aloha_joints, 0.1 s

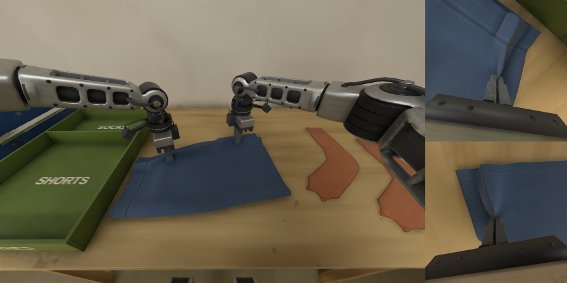R joints 93 17 -97 64 -85 85 -59, 551 -95 832, 0 0 -100, -96 -28 0, 2. L joints 109 33 -117 98 -76 72 -12, 459 146 833, 0 0 -100, 94 34 0, 2. Torso joints 299. Base. Head 0 40. Camera 125 0 1182, 76 0 -65, 0 -100 0
[1.894, 0.580, -2.046, 1.702, -1.329, 1.251, -0.209, 0.02, 1.616, 0.299, -1.699, 1.125, -1.482, 1.484, -1.036, 0.02, 0.299, 0.000, 0.000, 0.000, 0.000, 0.702]

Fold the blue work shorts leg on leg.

[1.889, 0.577, -2.046, 1.688, -1.329, 1.251, -0.220, 0.00, 1.614, 0.287, -1.699, 1.102, -1.482, 1.485, -1.046, 0.00, 0.299, 0.000, 0.000, 0.000, 0.000, 0.703]
